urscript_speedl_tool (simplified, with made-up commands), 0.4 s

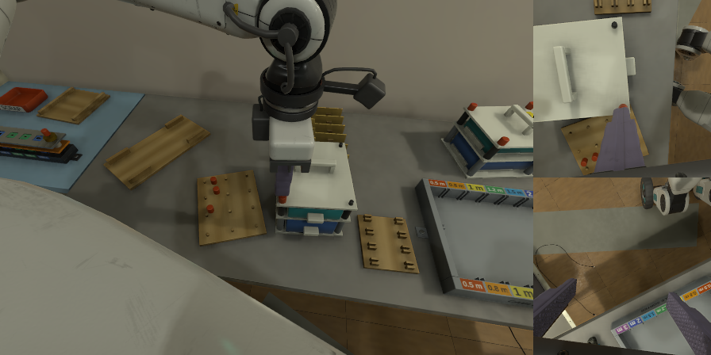R 497 276 -51, 0 100 0, -69 0 72, 128. L 27 343 249, -1 100 0, -1 0 -100, 0. Base. Head 29 52. Camera 494, 0 78 62, 100 0 0

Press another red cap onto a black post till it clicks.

right: speedl(in_tool([0.000, 0.000, 0.000, 0.00, 0.00, 0.00]), a=5)
right: rq_move(0)
left: speedl(in_tool([-0.181, -0.047, -0.044, 0.00, 0.00, 0.00]), a=5)
left: rq_move(201)
set_base([0.000, 0.000, 0.000])
set_head([0.00, 0.00])
